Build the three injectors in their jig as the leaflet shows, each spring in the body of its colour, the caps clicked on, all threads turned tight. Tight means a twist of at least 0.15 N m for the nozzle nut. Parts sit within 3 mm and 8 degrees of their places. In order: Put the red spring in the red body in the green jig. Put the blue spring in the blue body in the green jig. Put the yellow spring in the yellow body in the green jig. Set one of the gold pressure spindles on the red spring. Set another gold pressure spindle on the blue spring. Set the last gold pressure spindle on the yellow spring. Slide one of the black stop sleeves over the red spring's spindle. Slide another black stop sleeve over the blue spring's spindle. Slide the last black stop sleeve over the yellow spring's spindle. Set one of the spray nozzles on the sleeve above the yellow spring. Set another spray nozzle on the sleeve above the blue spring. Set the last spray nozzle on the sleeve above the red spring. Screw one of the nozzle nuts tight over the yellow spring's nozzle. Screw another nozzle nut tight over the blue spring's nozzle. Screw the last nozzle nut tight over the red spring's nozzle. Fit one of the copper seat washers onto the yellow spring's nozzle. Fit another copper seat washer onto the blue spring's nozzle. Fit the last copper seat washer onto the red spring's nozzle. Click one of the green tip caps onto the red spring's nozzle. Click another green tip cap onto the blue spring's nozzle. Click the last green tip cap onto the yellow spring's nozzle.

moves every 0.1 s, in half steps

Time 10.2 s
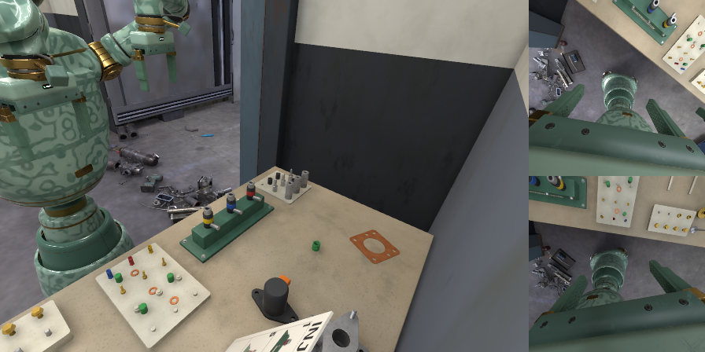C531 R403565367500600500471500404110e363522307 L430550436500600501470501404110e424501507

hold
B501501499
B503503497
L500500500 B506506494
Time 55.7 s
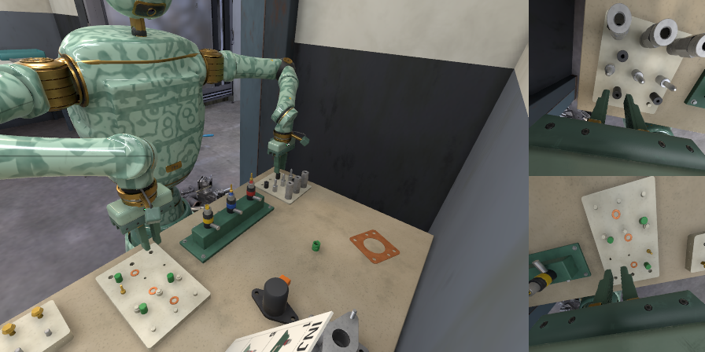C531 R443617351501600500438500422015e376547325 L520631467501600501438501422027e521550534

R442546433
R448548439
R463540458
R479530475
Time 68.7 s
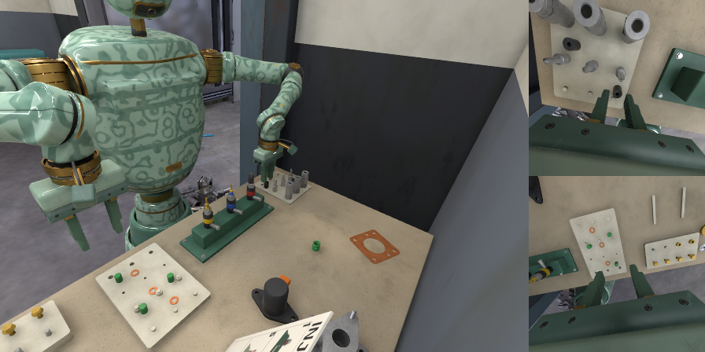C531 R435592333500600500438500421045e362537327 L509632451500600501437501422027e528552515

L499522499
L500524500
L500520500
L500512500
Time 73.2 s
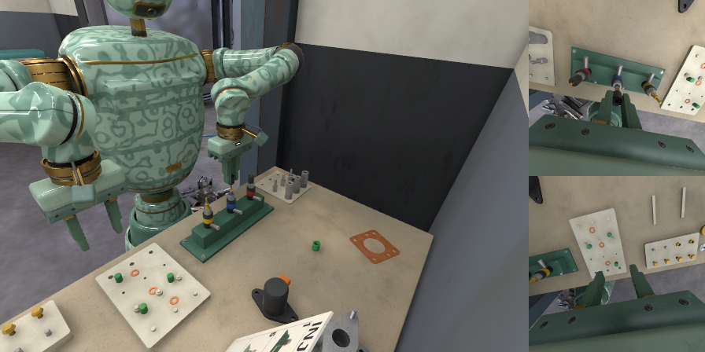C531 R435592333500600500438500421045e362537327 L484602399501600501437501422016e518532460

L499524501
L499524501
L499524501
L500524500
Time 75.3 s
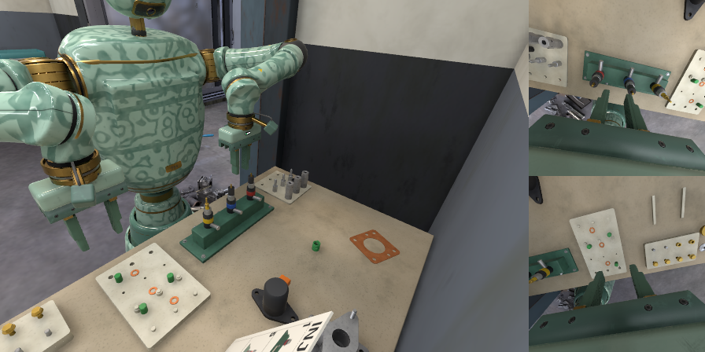C531 R435592333500600500438500421045e362536327 L491597408501600500437501422027e522529468

L572506581
L574518584
L573526585
L571530584
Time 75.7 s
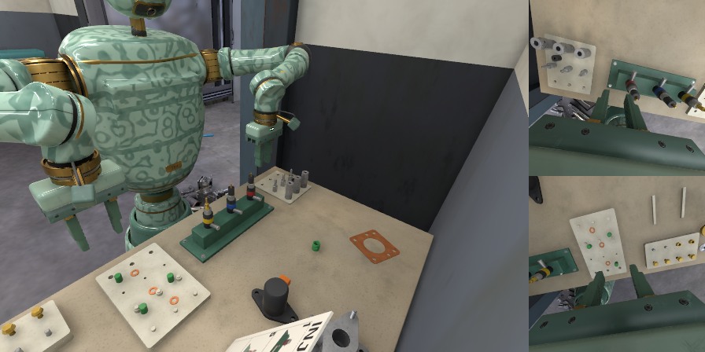C531 R435592333500600500438500421045e362537327 L506601425500600500437500422027e528533490

L572532581
L572534581
L569536581
L569540581
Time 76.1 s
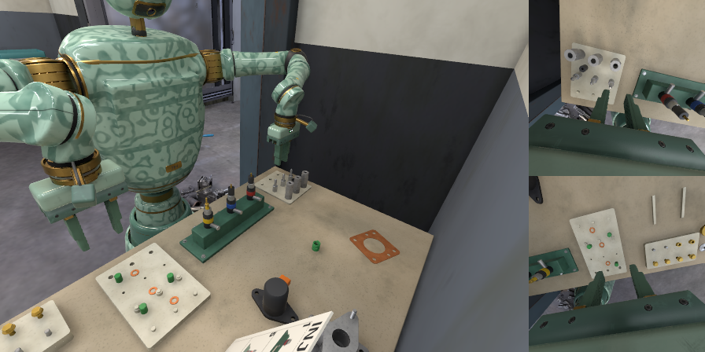C531 R435592333500600500438500421045e362537327 L521608442500600500437500422027e529539510

L567542577
L566544575
L554540562
L534532542
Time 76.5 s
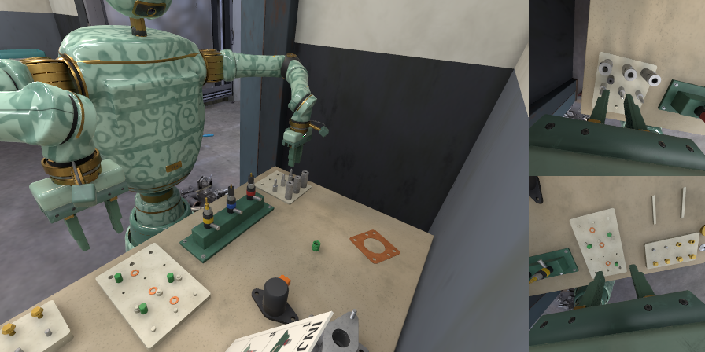C531 R435592333500600500438500421045e362537327 L533617457500600500437500422027e525545525

L518538522
L508554509
L501562501
L500554500
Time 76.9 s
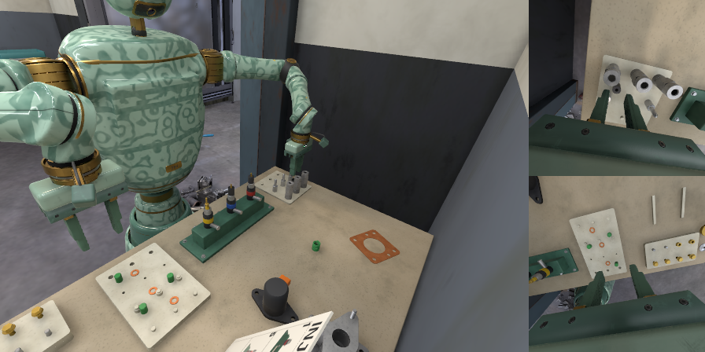C531 R435592333500600500438500421045e362537327 L534627458500600501437500422027e525550526

L497536500
hold
hold
hold
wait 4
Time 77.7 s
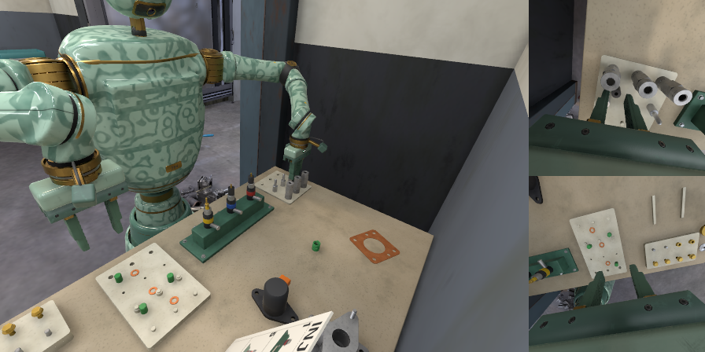C531 R435592333500600500438500421045e362536327 L534632458500600501437501422027e525551525

L500508500
L501516501
L499522501
L499524501
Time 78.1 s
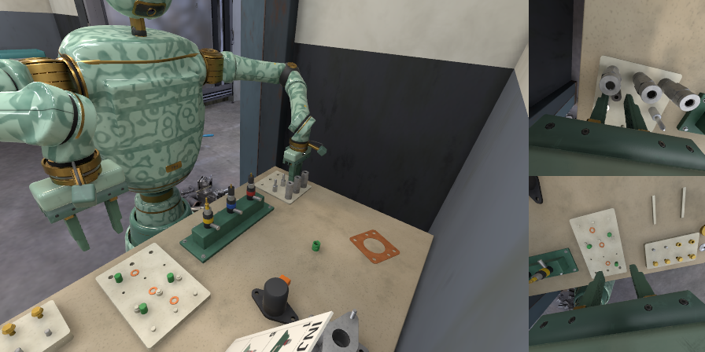C531 R435592333500600500438500421045e362536327 L534635458500600501437500422027e525553524

L500520500
L500514500
hold
hold
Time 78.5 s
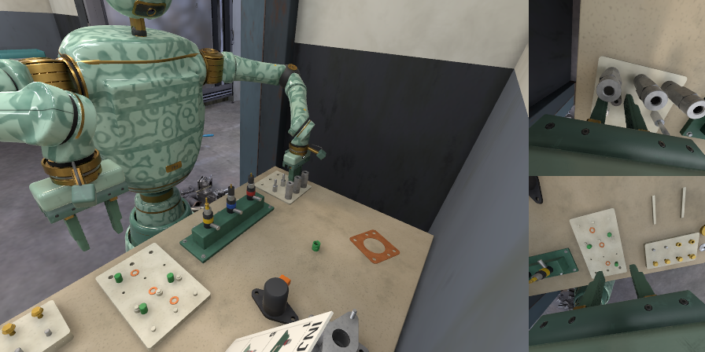C531 R435592333500600500438500421045e362536327 L534638458500600501437501422027e525554523

hold
L499500501500500500473
hold
hold
hold
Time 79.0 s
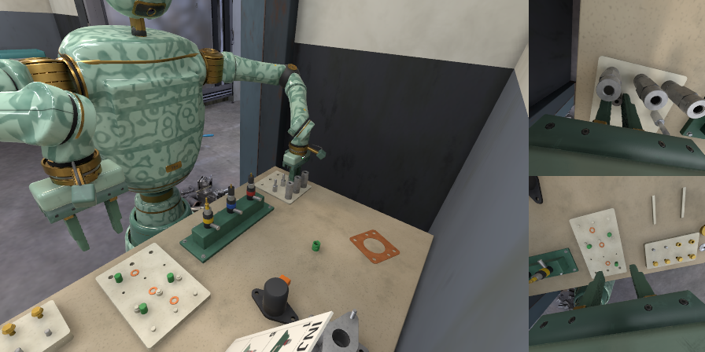C531 R435592333500600500438500421045e362536327 L534638458500600501437501422017e525554523

L501490501
L501472501
L500446500
L500424500
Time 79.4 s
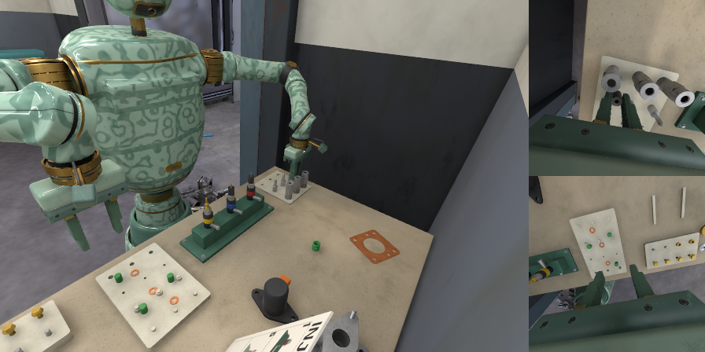C531 R435592333500600500438500421045e362537327 L534630459500600501437500422017e525552525

L493408493
L483398483
L470402465
L455416447
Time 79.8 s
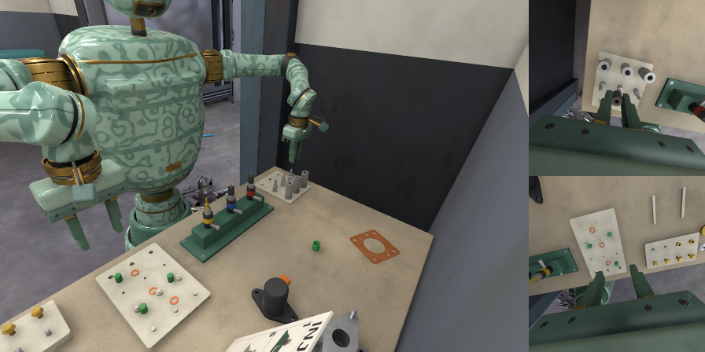C531 R435592333500600500438500421045e362536327 L530610453500600500437501422017e525544525

L441432432e517454437
L434446425
L430458420
L427470418
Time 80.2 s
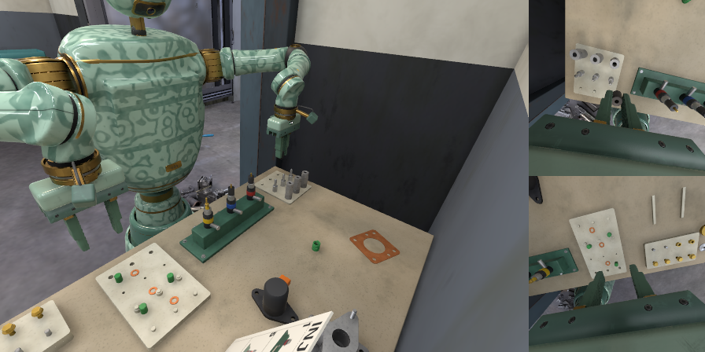C531 R435592333500600500438500421045e362536327 L517600437501600501437501422017e528536509

L426476413
L424480415
L424484415
L424490415
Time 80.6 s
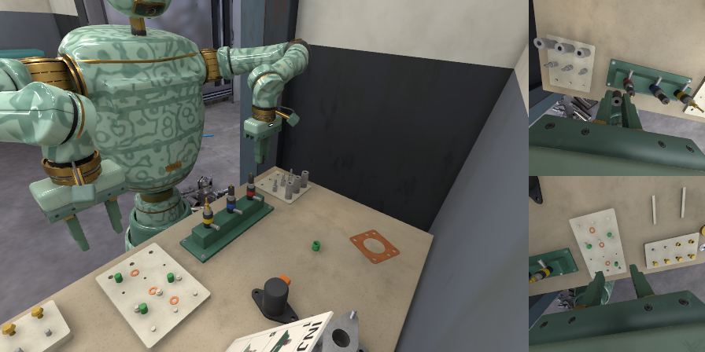C531 R435592333500600500438500421045e362536327 L501596419501600501437502422017e527530487

L424494415
L426496413
L426500413
L424504415e454506405
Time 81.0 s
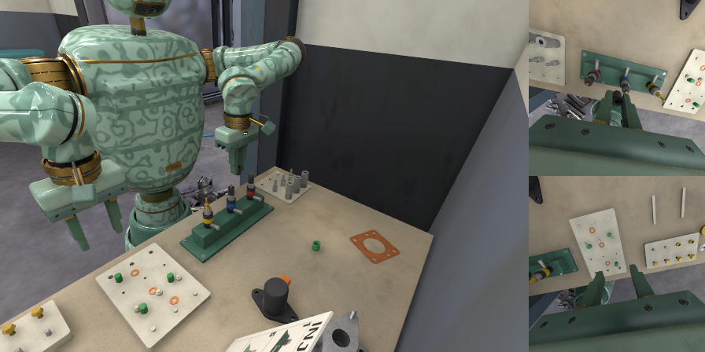C531 R435592333500600500438500421045e362536327 L486596401501600502437502422017e520527465

L426508416e447514407
L429512416e443516414
L439514431e448516431
L459516454
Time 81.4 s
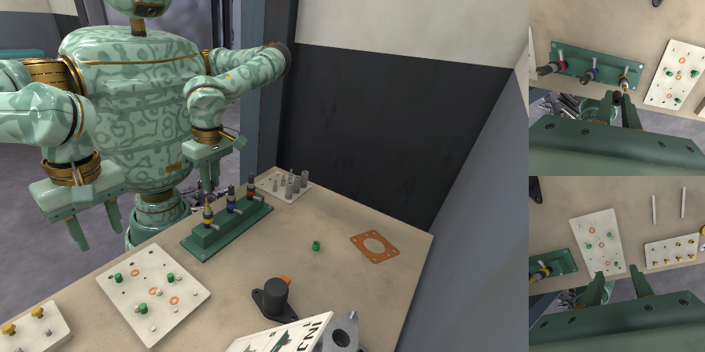C531 R435592333500600500438500421045e362537327 L472599385501600501437502422017e508530446

L479512475
L495506491
hold
hold
hold
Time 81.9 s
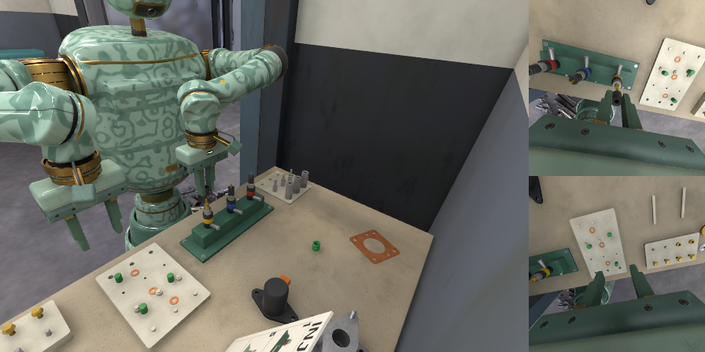C531 R435592333500600500438500421045e362537327 L470600382501600501437501422017e506532443

L500504500
L501510499
L500516500
L500520500
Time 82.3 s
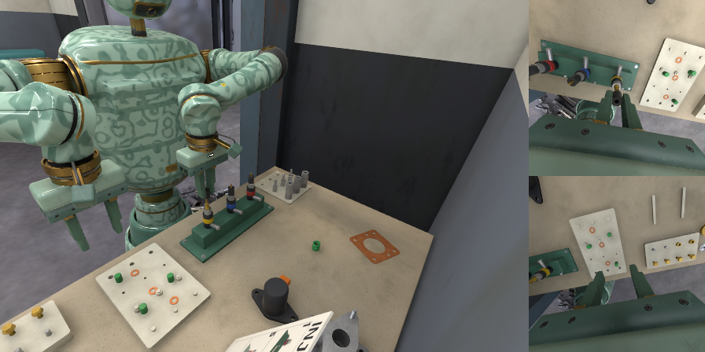C531 R435592333500600500438500421045e362537327 L471601382501600501437501422017e506533443

L499524501
L499526501
L500524500
L500524500
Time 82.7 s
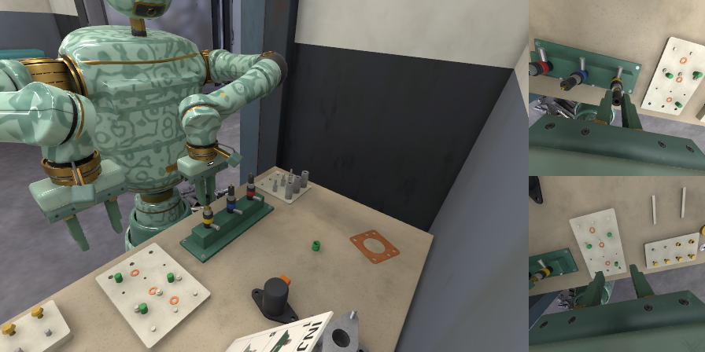C531 R435592333500600500438500421045e362537327 L471607382501600501437501422017e506536442

L500520500
L500512500
L499506501
hold
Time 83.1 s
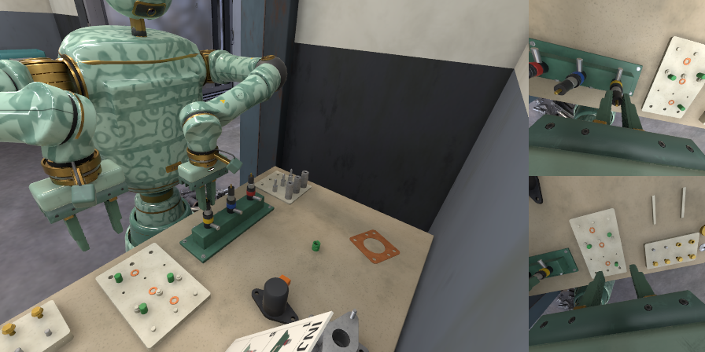C531 R435592333500600500438500421045e362537327 L471611382501600501437501422017e506539442

hold
hold
L501500501500500500510
hold
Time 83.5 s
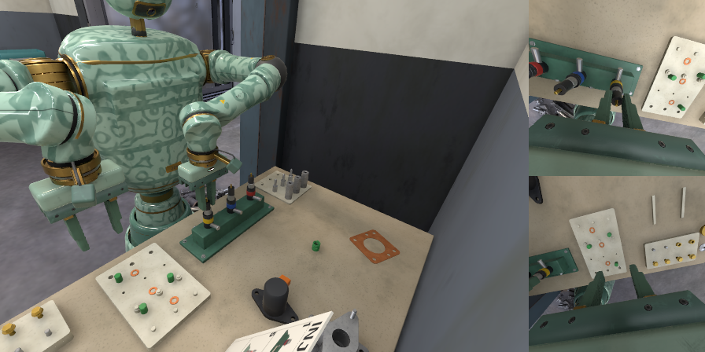C531 R435592333500600500438500421045e362537327 L471611382501600501437501422027e506539442

hold
hold
L499492501
L499482501
L500466500
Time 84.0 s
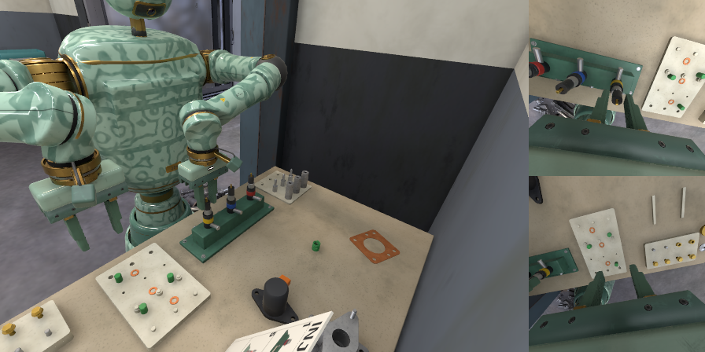C531 R435592333500600500438500421045e362537327 L471609382501600501437501422027e506538442

L500452500
L508444512
L525440535
L541448558
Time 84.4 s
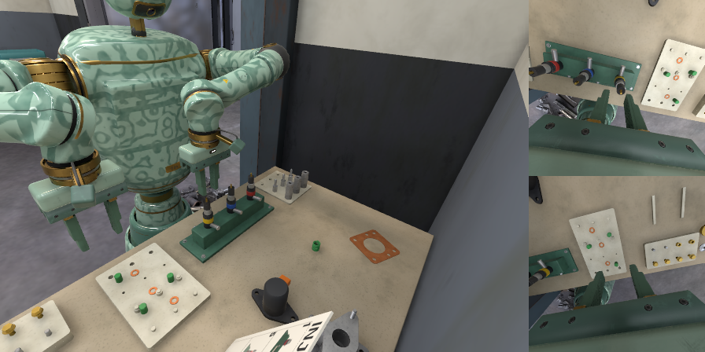C531 R435592333500600500438500421045e362537327 L472600384501600500437501422027e508530446

L555466575
L563486586
L566500589e556502593
L566510589e550516593
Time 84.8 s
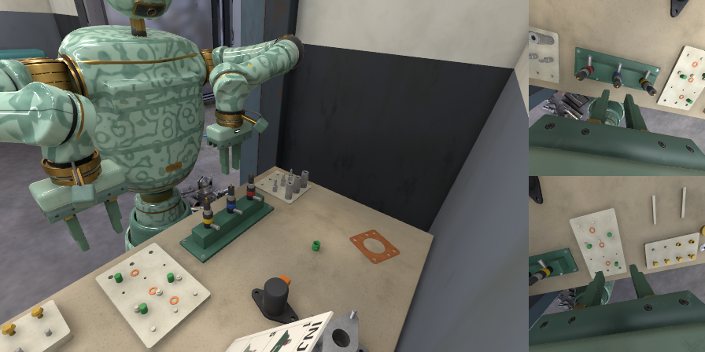C531 R435592333500600500438500421045e362536327 L485594402501600500437500422027e519526464

L564518588
L564524588
L563528586
L563534586
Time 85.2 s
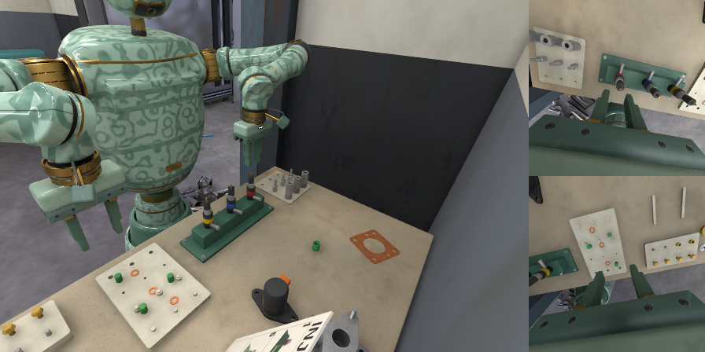C531 R435592333500600500438500421045e362536327 L498598420500600500437500422027e527531485

L562540585
L557548581
L553558576
L548566568
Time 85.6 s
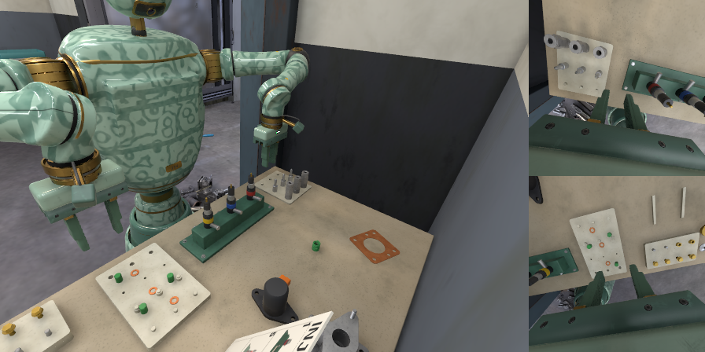C531 R435592333500600500438500421045e362536327 L510608437500600500437500422027e529539505

L541576555
L527572537
L514554520
L504530507
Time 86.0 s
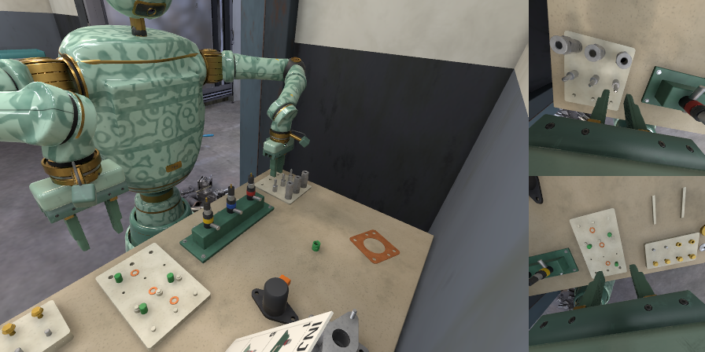C531 R435592333500600500438500421045e362536327 L516623446500600501437500422027e528547513

L500514503
hold
hold
hold
L500506500
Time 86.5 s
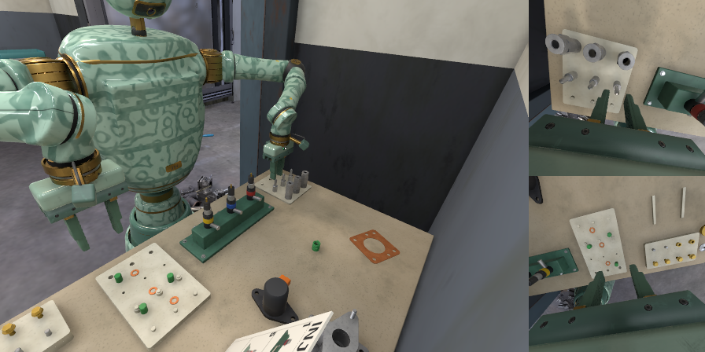C531 R435592333500600500438500421045e362536327 L516624446500600501437501422027e528548513

L500516500
L499530499
L497538500
L499540501
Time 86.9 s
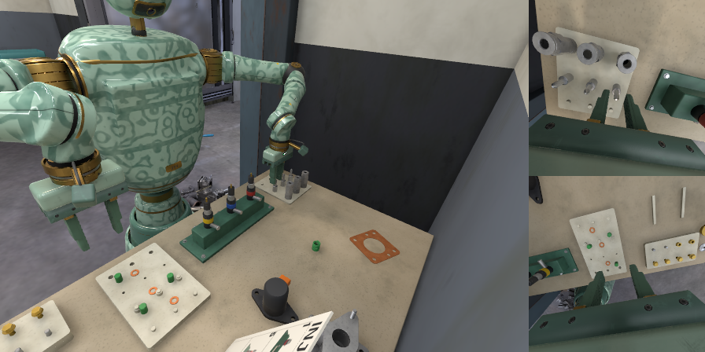C531 R435592333500600500438500421045e362536327 L516629446500600501437501422027e528551512

L499540501
L500532500
L500522500
L499512501
